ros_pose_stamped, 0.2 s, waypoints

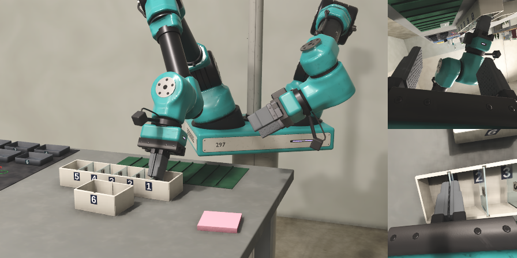R 767 -440 46, 43 -27 -86, -53 -85 1, 1. L 721 -194 132, -20 -84 -51, 82 -43 39, 84. Camera 1993 -559 445, -96 16 -24, 17 99 0
right_pose: {position: {x: 0.7670, y: -0.4401, z: 0.0464}, orientation: {x: 0.928, y: -0.265, z: 0.250, w: 0.075}}
right_gripper: {position: 0.0006}
left_pose: {position: {x: 0.7214, y: -0.1938, z: 0.1324}, orientation: {x: 0.787, y: 0.367, z: -0.308, w: 0.388}}
left_gripper: {position: 0.0839}

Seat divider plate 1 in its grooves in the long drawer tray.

right_pose: {position: {x: 0.7668, y: -0.4401, z: 0.0464}, orientation: {x: 0.928, y: -0.264, z: 0.250, w: 0.074}}
right_gripper: {position: 0.0000}
